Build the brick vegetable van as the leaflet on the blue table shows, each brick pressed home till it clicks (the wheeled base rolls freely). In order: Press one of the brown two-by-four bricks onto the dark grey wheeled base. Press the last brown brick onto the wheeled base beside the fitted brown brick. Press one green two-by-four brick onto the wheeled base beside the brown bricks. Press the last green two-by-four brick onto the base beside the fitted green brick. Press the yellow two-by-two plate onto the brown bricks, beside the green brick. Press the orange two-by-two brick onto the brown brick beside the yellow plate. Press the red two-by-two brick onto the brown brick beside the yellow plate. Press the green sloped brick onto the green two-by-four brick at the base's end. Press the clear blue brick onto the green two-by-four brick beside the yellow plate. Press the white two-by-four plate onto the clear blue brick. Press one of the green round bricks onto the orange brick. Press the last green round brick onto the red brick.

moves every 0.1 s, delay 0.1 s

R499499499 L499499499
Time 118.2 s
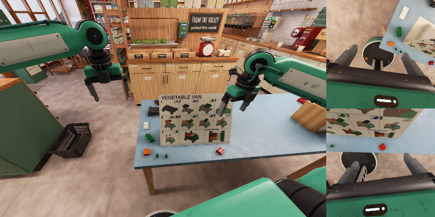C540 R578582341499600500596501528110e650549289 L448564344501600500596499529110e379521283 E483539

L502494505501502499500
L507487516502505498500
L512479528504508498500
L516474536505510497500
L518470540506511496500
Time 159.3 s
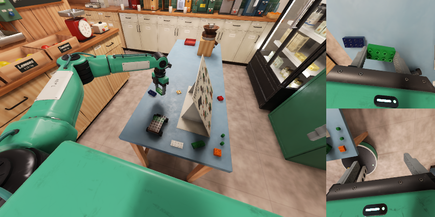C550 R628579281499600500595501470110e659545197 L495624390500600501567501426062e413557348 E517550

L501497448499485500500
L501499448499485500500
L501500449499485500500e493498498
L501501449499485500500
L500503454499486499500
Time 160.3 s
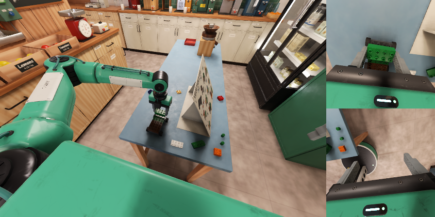C550 R628579281499600500595501470110e659545197 L496626347500600500593500464062e405558345 E517550

hold
L499507500
L499515499501499500500
L499515498
L498509498
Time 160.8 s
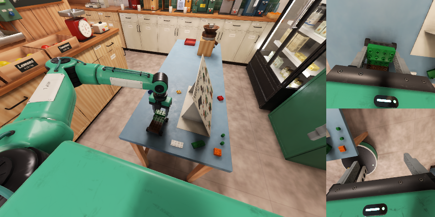C550 R628578281499600500595501470110e659545197 L496629347500600500594500465062e405560345 E517550

L498506498
L499506499
L499510499
L499512499
L499513499
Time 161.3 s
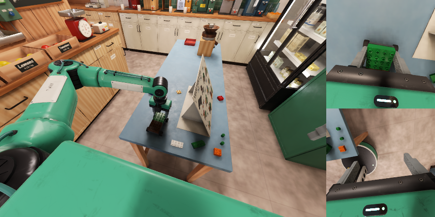C550 R628578281499600500595501470110e659545197 L496633347500600501594500465062e405562345 E517550

L499511499499500500500
L499506499e502499501
L499501499
L499500499
hold
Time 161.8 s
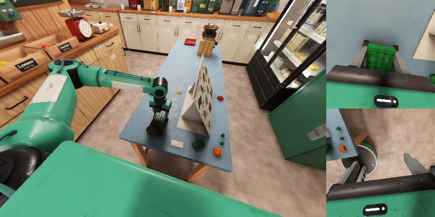C550 R628579281499600500595501470110e659545197 L496633347500600500594500465062e405562345 E517550

hold
hold
hold
L499500499500500500514
hold
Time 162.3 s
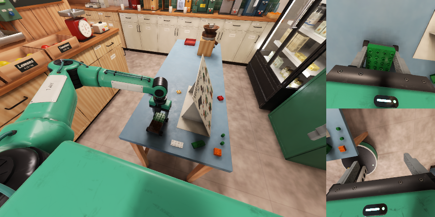C550 R628578281499600500595501470110e659545197 L496633347500600500594500465062e405562345 E517550

hold
hold
L499493500
L499481500
L504475508500504500476
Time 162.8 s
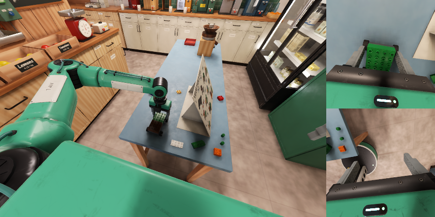C550 R628578281499600500595501470110e659545197 L496632347500600500594500465076e405561345 E517550

L514480526500511500500
L522489540500516500500
L525496547500518500500e531497510
L525499547500519500500e532499509
L525500547500519500500e536500509
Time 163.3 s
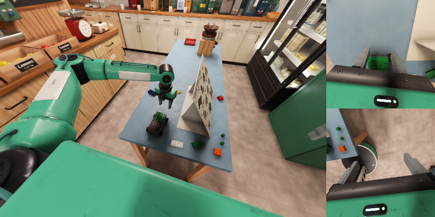C550 R628578281499600500595501470110e659545197 L504624362500600500584500446052e414558348 E517550

L524501547501519500500
L525503548501519500500
L525504547501519500500
L524506546501518500500
L524508546501518499500e549508501
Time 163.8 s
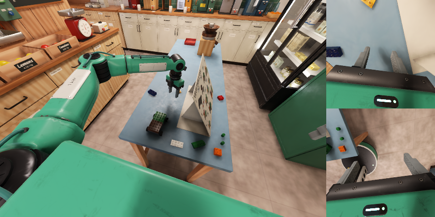C550 R628578281499600500595501470110e659545197 L518625388499600499561500420052e434559352 E517550

L524512546501519499500e556510498
L521515541501518500500e555512493
L515517528501516500500
L508516516501512500500
L502507507
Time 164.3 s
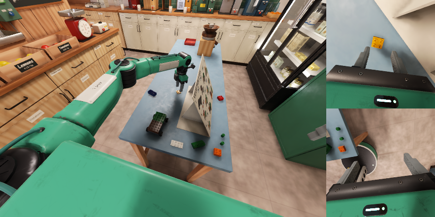C550 R628579281499600500595501470110e659545197 L530632410500600499532499405052e460565350 E517550

hold
hold
hold
hold
hold
hold
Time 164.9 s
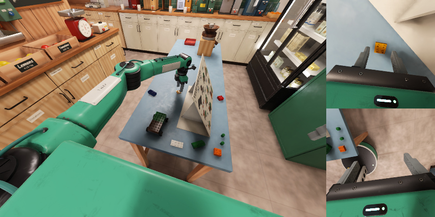C550 R628578281499600500595501470110e659545197 L531634412500600500527500404052e463566349 E517550

L498499498
hold
hold
hold
L497508499
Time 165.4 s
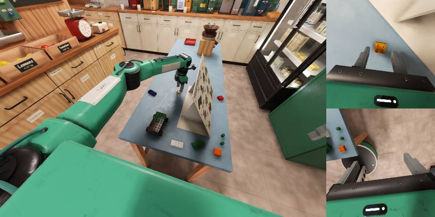C550 R628578281499600500595501470110e659545197 L530634412500600500527500404052e463566349 E517550

L496516499
L496516499
L499509499
L499504499
L499501499
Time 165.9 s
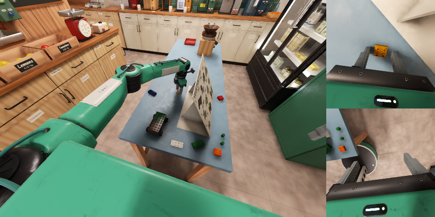C550 R628578281499600500595501470110e659545197 L530641411500600500527500404052e463570349 E517550

hold
L499499499500500499463
hold
hold
hold
